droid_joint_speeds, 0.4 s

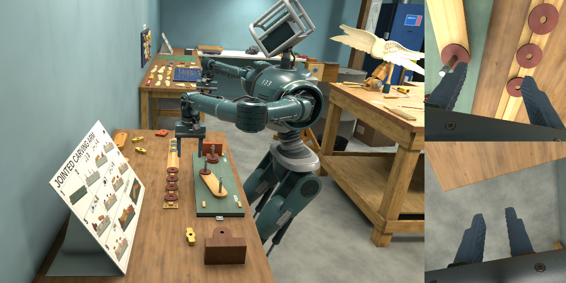R joints 127 105 -113 130 -89 105 -55, 274 -420 161, 2 -1 -100, 99 -14 2, 25. L joints 97 41 -99 109 94 -84 -29, 429 154 121, 0 0 -100, 100 -10 0, 66. Torso joints 375. Base. Camera 583 1257 631, -20 -90 -38, -98 19 6

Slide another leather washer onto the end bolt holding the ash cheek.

[0.01, 0.00, 0.01, 0.00, 0.01, 0.02, 0.00, 0.77, -0.18, -0.19, -0.14, -0.62, -0.08, 0.22, -0.42, 0.40, -0.005, 0.000, 0.000, 0.000]
